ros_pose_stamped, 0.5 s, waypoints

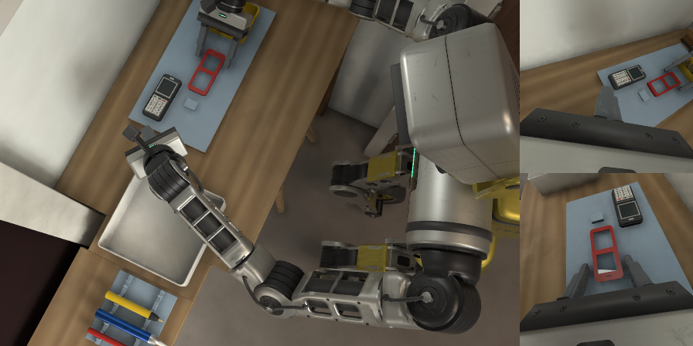R 520 -262 28, 21 70 -68, 96 -28 0, 62. L 615 -38 93, 46 -59 -67, -78 -62 0, 0. Base. Camera 319 264 1168, 4 -23 -97, -99 -16 -1
right_pose: {position: {x: 0.5204, y: -0.2621, z: 0.0279}, orientation: {x: -0.735, y: -0.549, z: -0.320, w: 0.239}}
right_gripper: {position: 0.0622}
left_pose: {position: {x: 0.6153, y: -0.0383, z: 0.0934}, orientation: {x: 0.822, y: -0.397, z: 0.367, w: 0.180}}
left_gripper: {position: 0.0000}
base: {forward: 0.0000, left: 0.0000, turn_left: 0.000}

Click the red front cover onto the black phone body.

right_pose: {position: {x: 0.5205, y: -0.2621, z: 0.0281}, orientation: {x: -0.735, y: -0.548, z: -0.320, w: 0.238}}
right_gripper: {position: 0.0380}
left_gripper: {position: 0.0001}
